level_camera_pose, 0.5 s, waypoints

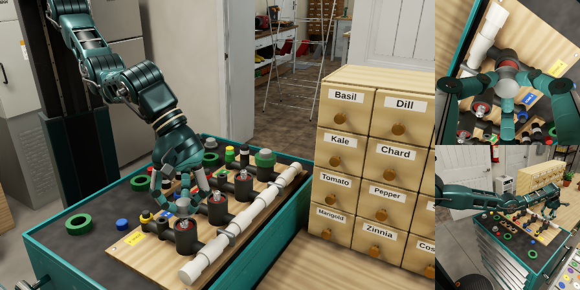R -82 391 572, 0 100 0, -83 0 56, 27, tips 0 -22 151, 18 10 152, -19 11 152. Base. Camera 504, -2 42 91, 100 4 0
R480598393500600500417500556027t500500500i500500500m500500500 B500500500

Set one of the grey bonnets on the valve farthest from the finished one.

R479603393500600500417500556012t500513494i482490490m518490491
